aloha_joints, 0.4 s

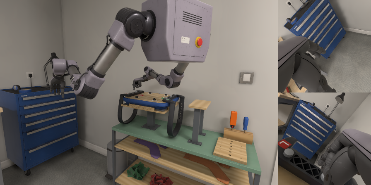R joints 32 5 76 36 -60 -32, 692 -218 1051, 27 21 -94, 83 44 33, 0, tips 21 44 80, 20 47 125, 5 43 75, -11 40 66, -27 38 60. L joints 24 24 90 24 -77 0, 593 424 1066, 0 0 -100, -100 0 0, 96, tips 15 12 123, 26 -105 124, 5 -106 125, -16 -106 122, -40 -102 103. Torso joints 613. Base. Camera -519 555 1263, 81 -55 -17, -56 -83 2
[0.416, 0.424, 1.575, 0.423, -1.343, 0.003, 1.00, 0.015, 0.012, 0.123, 0.026, -0.105, 0.124, 0.005, -0.106, 0.125, -0.016, -0.106, 0.122, -0.040, -0.102, 0.103, 0.562, 0.091, 1.325, 0.627, -1.051, -0.567, 0.00, 0.021, 0.044, 0.080, 0.020, 0.047, 0.125, 0.005, 0.043, 0.075, -0.011, 0.040, 0.066, -0.027, 0.038, 0.060, 0.613, 0.000, 0.000, 0.000]

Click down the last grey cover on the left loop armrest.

[0.416, 0.423, 1.574, 0.422, -1.343, 0.002, 1.00, 0.015, 0.012, 0.123, 0.026, -0.105, 0.124, 0.005, -0.106, 0.125, -0.016, -0.106, 0.122, -0.040, -0.102, 0.103, 0.601, 0.068, 1.291, 0.785, -1.212, -0.789, 0.00, 0.021, 0.044, 0.080, 0.020, 0.048, 0.124, 0.005, 0.043, 0.075, -0.011, 0.040, 0.066, -0.027, 0.038, 0.060, 0.613, 0.000, 0.000, 0.000]
